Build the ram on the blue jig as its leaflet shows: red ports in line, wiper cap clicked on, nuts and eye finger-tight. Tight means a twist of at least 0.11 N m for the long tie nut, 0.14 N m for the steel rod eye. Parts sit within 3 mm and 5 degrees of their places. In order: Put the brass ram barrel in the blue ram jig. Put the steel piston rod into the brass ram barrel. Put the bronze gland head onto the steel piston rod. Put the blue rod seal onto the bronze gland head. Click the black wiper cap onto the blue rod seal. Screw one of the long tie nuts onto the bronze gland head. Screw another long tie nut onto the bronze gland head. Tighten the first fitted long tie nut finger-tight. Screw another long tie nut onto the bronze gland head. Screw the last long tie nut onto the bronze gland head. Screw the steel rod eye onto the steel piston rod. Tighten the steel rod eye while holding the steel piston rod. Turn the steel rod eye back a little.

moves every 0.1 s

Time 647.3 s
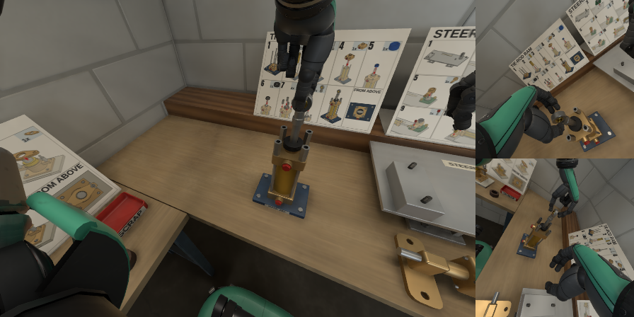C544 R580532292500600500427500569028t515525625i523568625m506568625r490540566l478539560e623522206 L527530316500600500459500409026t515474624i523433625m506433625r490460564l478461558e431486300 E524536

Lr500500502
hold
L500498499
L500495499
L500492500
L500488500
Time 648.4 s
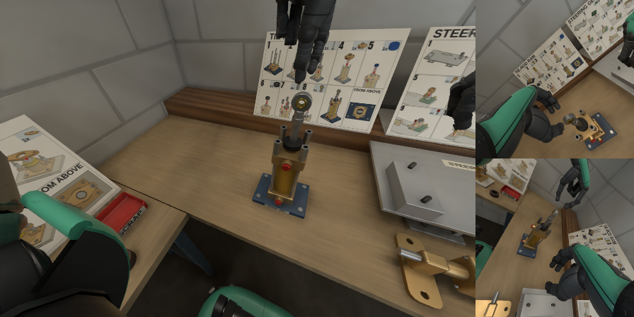C544 R580532292500600500428500569028t515525625i523568625m506568625r490540566l478539560e623522206 L524518317500600500452500412026t515474624i524432625m506433625r490460566l479461559e429485298 E524536

L467489514501519500500
L461495516501525500500
L454501519500529500500
L449505521500531500500e455541494
L445508523500531500500e459539489
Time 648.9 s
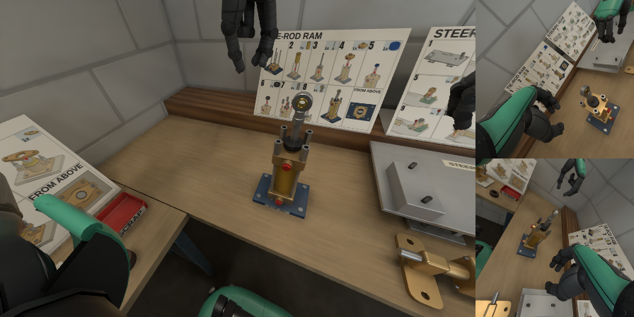C544 R580532292500600500428500569028t515525625i523568625m506568625r490540566l478539560e623522206 L503518326500600500417500444026t515474624i524432625m506433625r490460566l479461559e408501298 E524536

L444511524501531501500
L447512523501531501500
L452514520500531501500
L457518518500527501500
L463521516500523501500
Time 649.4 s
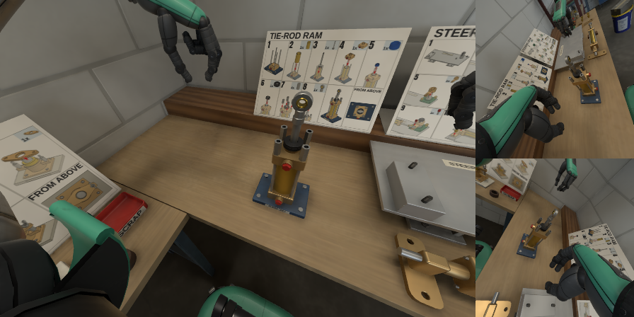C544 R580532292500600500428500569028t515525625i523568625m506568625r490540566l478539560e623522206 L480524335500600500401500488026t515474624i524432625m506433625r490460566l479461559e396516293 E524536

L475522511500517500500
L486520506500512500500
L494513502501506501500
hold
hold
